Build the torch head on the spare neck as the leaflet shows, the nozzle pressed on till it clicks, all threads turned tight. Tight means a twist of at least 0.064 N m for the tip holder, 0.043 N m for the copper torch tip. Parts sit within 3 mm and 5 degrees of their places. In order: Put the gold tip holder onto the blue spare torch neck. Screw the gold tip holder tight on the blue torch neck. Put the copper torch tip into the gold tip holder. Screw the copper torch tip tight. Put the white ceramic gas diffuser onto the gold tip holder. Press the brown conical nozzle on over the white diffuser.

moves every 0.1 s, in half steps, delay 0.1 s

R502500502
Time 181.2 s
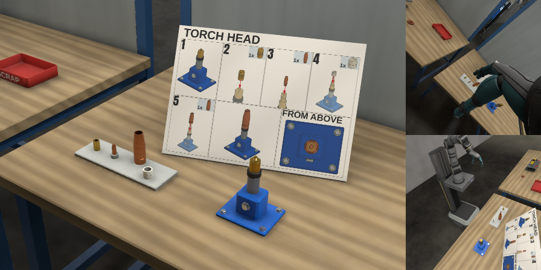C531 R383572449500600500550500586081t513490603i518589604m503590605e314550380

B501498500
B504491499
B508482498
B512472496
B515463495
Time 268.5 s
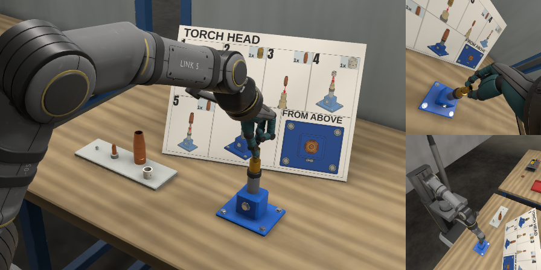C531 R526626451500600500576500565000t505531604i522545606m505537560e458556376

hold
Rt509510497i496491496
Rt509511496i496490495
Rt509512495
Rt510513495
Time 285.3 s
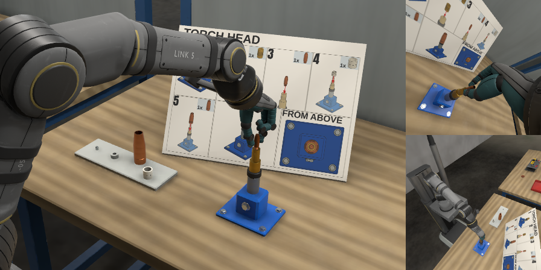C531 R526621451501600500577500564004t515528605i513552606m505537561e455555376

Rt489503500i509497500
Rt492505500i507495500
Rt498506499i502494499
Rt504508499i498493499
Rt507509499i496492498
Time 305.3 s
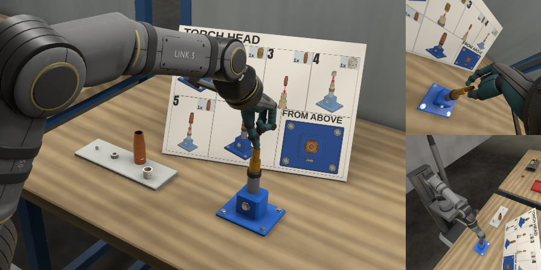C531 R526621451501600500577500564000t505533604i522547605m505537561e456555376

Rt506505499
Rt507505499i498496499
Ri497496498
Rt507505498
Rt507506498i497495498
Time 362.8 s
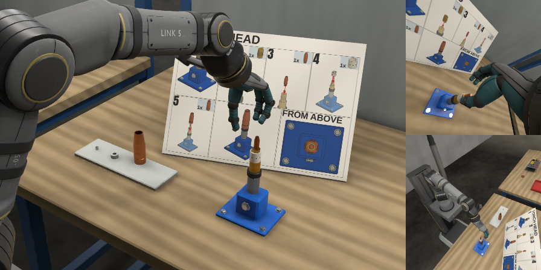C531 R520613456500600500579500561042t513512604i520566605m505566605e452554378

R390508574500480500500
R391522576500480500500
R390530574500480502500
R392536574500482502500
R392540574500482502500
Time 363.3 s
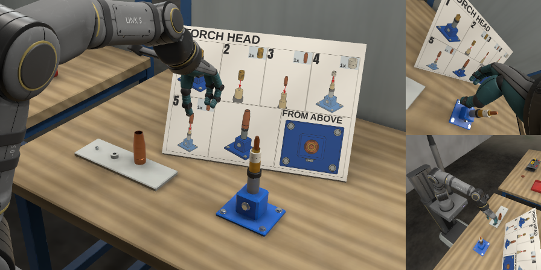C531 R498615471500600500570500571042t513512604i520566605m505566605e448553381

R394544574500482500500e509512535
R396548573500480500500
R400554571500480500500
R407560565502482500500
R421568554
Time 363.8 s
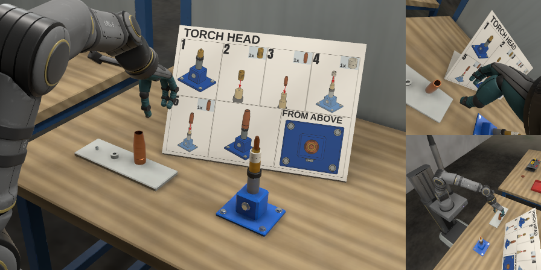C531 R476625486500600499560501580042t513512604i520566605m505566605e449556389

R440570538
R464564523500498502500
R484550511
R496530503
hold
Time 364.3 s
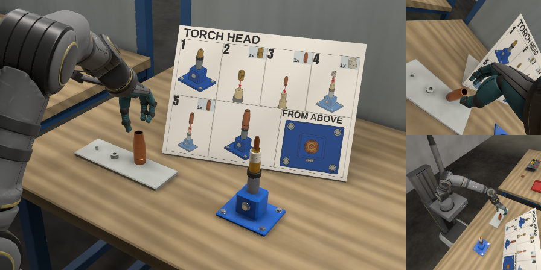C531 R466638493500600499557501582042t513512604i520566605m505566605e449560398

hold
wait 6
R504500499
R504500497
R504504497
R502508498
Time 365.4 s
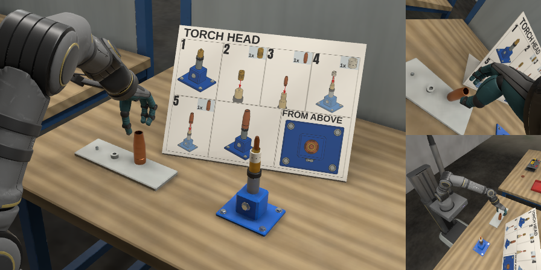C531 R467639493500600500557500582042t513512604i520566605m505566605e449560398

R502512498
R502514498
R502514498
R502514500
R502512500
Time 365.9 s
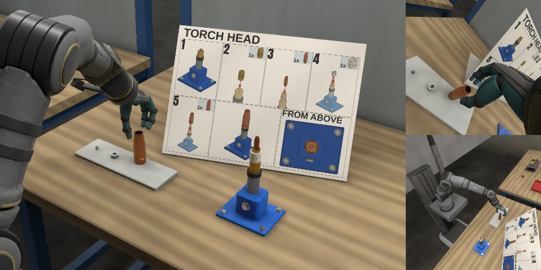C531 R467641493500600500557500582042t513512604i520566605m505566605e450561399

R502512500
R502512500
R500514500
R500514500
R500514500
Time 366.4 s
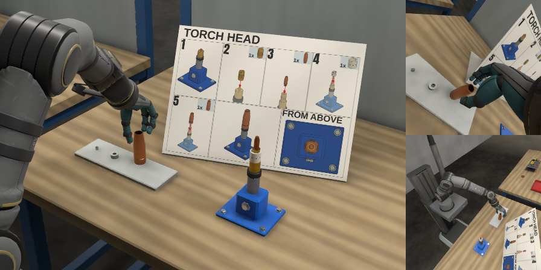C531 R467644493500600500557500582042t513512604i520566605m505566605e450561400

R502514500
R502514500
R502514500
R502514498
R500512498
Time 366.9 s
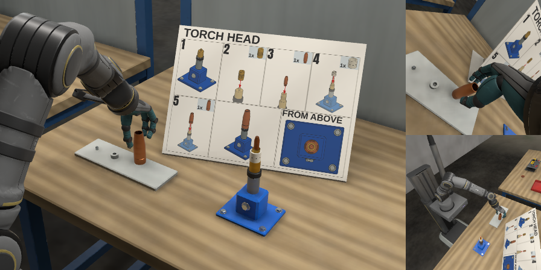C531 R467647493500600500558500582042t513512604i520566605m505566605e450562401

hold
hold
R502500500
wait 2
R502500500t500505500i500496500m500496500
Rt500506500m500495500
Ri500496500
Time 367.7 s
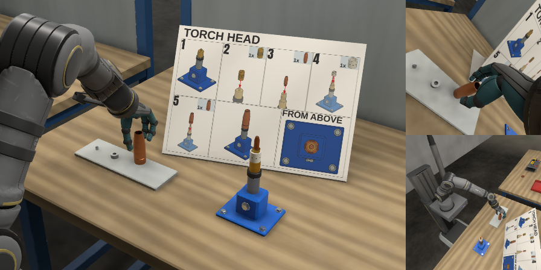C531 R467649493500600500557500582041t513513604i520566605m505566605e450563402

Rt500505500i500496500m500495500
Rt500504500i500496500m500495500
Rt500504500i500496500m500495500
Rt500504500i500496500m500495500
Rt500504500i500496500m501495500
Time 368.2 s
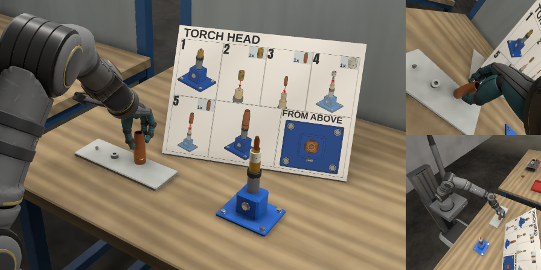C531 R467649493500600500557500582026t513520605i520559605m505558605e450563402

Rt500504500i500496500m501500500
Rt500499500i500496501
Rt500501499i501500500m500498499
Rt500506498i500499499m499495498
Rt501512497i499497498m499493498
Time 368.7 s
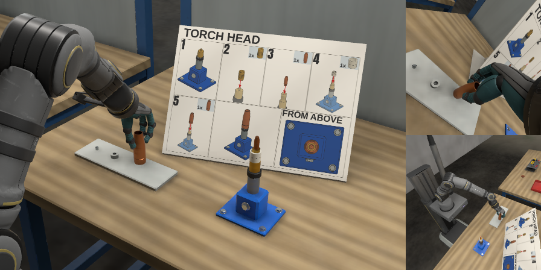C531 R467649493500600500557500582023t513521605i520555606m506557605e450563402

Rt501515496i499494498m499492497
Rm500492498
hold
hold
R504482497m500492497
R509464494
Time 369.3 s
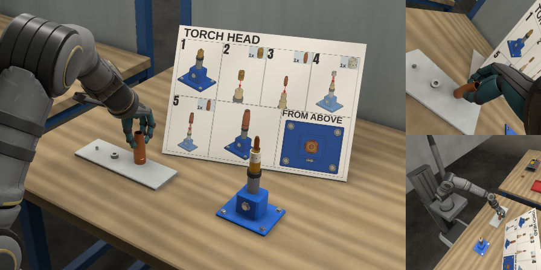C531 R467649493500600500557500582019t513524604i520555605m505556606e450563402

R524438485
R538422474
R559410460500504500500
R574406449500508500500
R586406440500512500500
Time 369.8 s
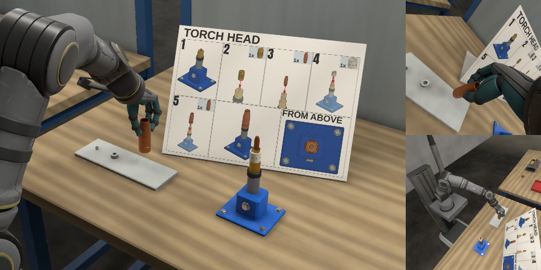C531 R472637489500600500558500582019t513523604i520555605m506555606e450559395

R591410435500514500500
R597414432500516500500e496482446
R599418432500516500500
R601420431498514500500
R601422431498514500500
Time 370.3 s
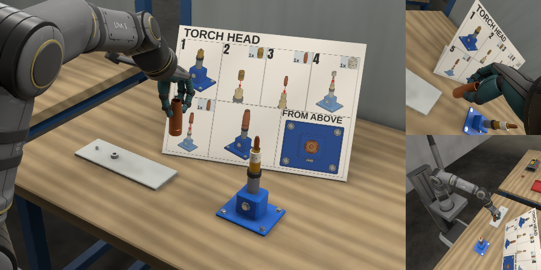C531 R490619476500600500565500576019t513523604i520555605m506555606e448554383

R600424429498514500500
R600426429500514500500
R604430427500514500500
R604440427500514500500
R597464432500514500500
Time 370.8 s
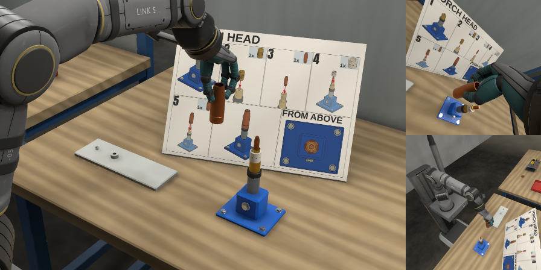C531 R510604462500600500572500569019t513523604i520555605m506555606e448553378

R584490441
R557516460500506498500
R532530477
R511526494
hold
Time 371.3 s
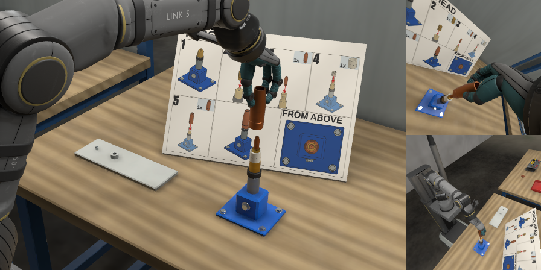C531 R525602451500600500576500565019t513523604i520555605m506555606e452554376

hold
hold
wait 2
R500500500498500500500
R500500502496500499500
R499502504493500495500
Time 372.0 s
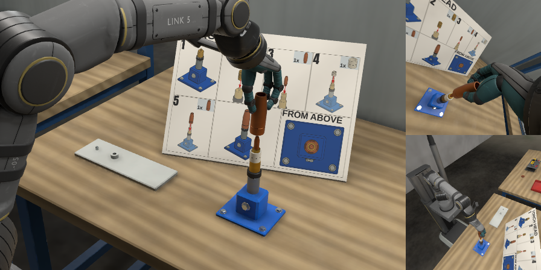C531 R526604451500600500577500564019t513523604i520555605m506555606e453554376

R499506504493500495500
R498510502
R500514500t500512497
R502514500
R500514500
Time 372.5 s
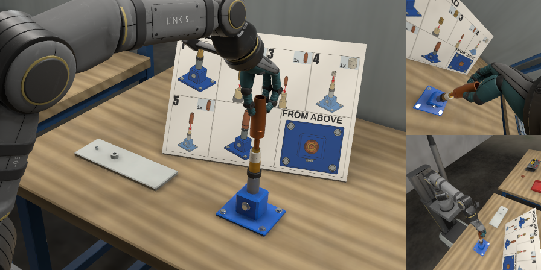C531 R526605451502600496577501564019t513523604i520555605m506555606e453554377

R500514500
R500514500
R502514500
R502514500
R500514500
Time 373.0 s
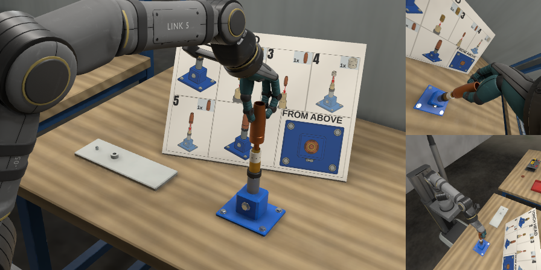C531 R526608451502600496577501564019t513523604i520555605m506555605e453554377

R500514500
R500514500
R502514500
R500514500
R500512500
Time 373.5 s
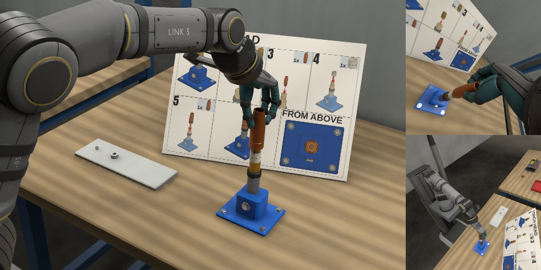C531 R526612451502600496577501564019t513523604i520555605m506555605e453554377

R500508500
R500506500
R502504500
R500506500
hold
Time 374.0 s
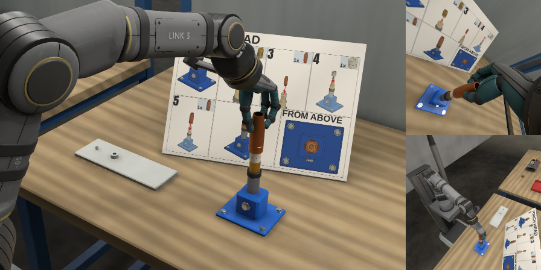C531 R526613451502600496577501564019t513523604i520555605m506555605e454555377

R500504500
R502504500
R502508500
R500512500
R500512502
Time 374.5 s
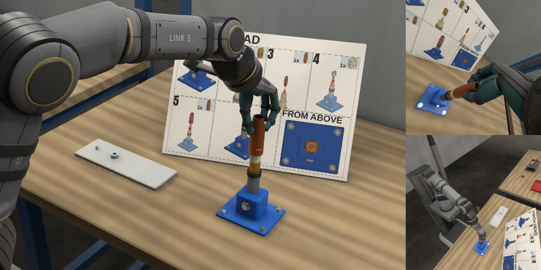C531 R526615451502600496577501564019t513523604i520555605m506555605e454555377

R500514500
R502514500
R502514500
R500512500
R500512500
